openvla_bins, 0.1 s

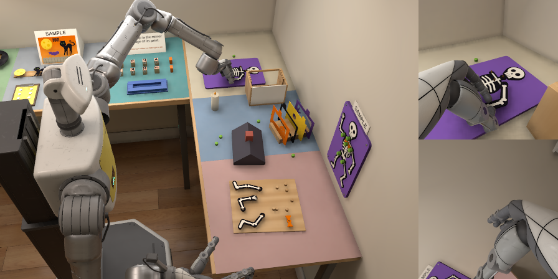R 55 292 994, 73 -53 43, 68 55 -49, 104, tips 9 -10 133, 25 112 135, 7 113 135, -11 113 131. L 113 -289 1868, 53 56 63, -2 76 -65, 3, tips 17 -34 123, 20 -59 124, 6 -47 72, -11 -44 65. Base. Camera 1233, 0 -66 -75

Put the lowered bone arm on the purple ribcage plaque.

128 128 128 128 128 128 255 128 128 128 128 128 128 128 128 128 128 128 128 128 128 129 128 128 128 1 128 128 128 128 128 128 128 128 128 128 128 128 128 128 128
